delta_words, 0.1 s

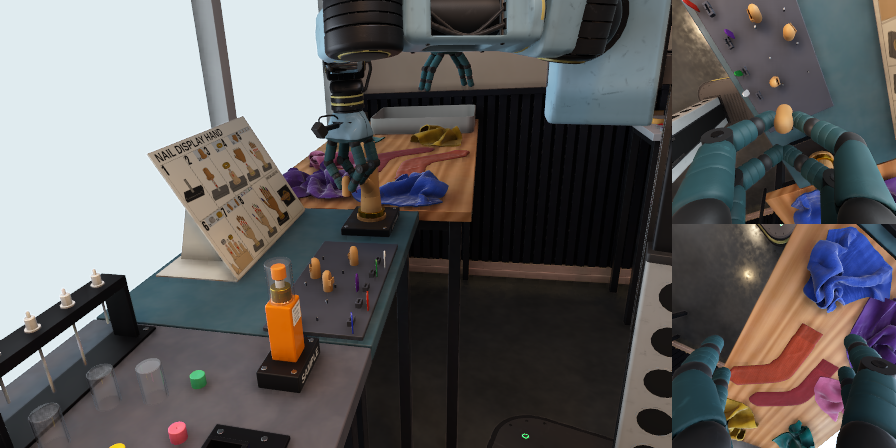R 296 157 1432, 0 100 0, -96 0 -28, 112, tips 19 -66 131, 19 66 131, -19 66 131, -19 -66 131. L 13 269 918, 1 100 0, -74 1 67, 10, tips 19 13 130, 19 -13 131, -19 -6 127, -19 4 127. Base. Camera 1275, -3 36 93, 100 7 0

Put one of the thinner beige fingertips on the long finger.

R right 0 tipaway 0 L right 17 up 42 away 52 cw 18 tipright 1 close 10t500476487i500538474m500526482r500474482 B500500500
